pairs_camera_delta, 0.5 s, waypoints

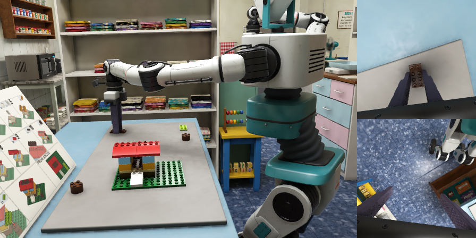R 372 -263 1557, 3 97 25, -62 21 -75, 128. L -255 43 1294, 3 97 25, 14 -25 96, 31. Base. Camera 1222, -3 -97 -25

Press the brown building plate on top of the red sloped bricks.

R: position x=+0 y=+0 z=+0 | L: position x=-1 y=-28 z=-7 rotation rx=+0.1 ry=+0.0 rz=+0.0 grip=-31 | base forward=+0 left=+0 turn_left=+0.0
